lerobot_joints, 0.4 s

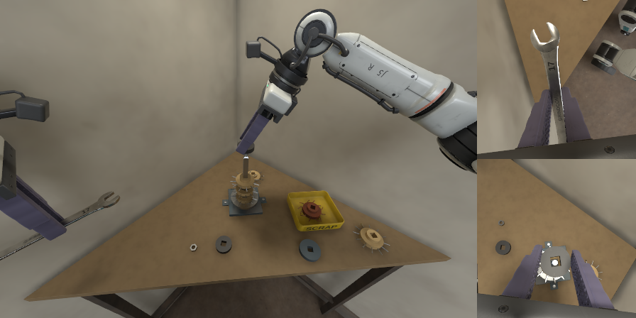R joints 92 35 -69 90 -81 86 -15, 527 -77 250, 15 43 -89, 95 -32 0, 44. L joints 138 64 -120 120 114 -93 -1, 359 290 221, 0 0 -100, -80 -60 0, 17. Torso joints 326. Base. Camera 155 -12 506, 76 -11 -64, -14 -99 0
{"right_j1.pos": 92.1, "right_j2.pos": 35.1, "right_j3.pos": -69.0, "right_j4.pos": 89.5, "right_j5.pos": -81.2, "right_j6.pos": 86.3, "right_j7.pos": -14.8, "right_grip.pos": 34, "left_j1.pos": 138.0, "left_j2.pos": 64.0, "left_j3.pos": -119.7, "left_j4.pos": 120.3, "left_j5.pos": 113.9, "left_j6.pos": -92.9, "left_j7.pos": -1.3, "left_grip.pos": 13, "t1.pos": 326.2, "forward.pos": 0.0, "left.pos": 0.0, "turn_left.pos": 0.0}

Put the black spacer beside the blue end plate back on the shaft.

{"right_j1.pos": 87.6, "right_j2.pos": 36.6, "right_j3.pos": -70.5, "right_j4.pos": 92.3, "right_j5.pos": -84.1, "right_j6.pos": 82.3, "right_j7.pos": -15.2, "right_grip.pos": 27, "left_j1.pos": 138.1, "left_j2.pos": 64.1, "left_j3.pos": -119.7, "left_j4.pos": 120.3, "left_j5.pos": 114.0, "left_j6.pos": -93.0, "left_j7.pos": -1.4, "left_grip.pos": 0, "t1.pos": 326.3, "forward.pos": 0.0, "left.pos": 0.0, "turn_left.pos": 0.0}
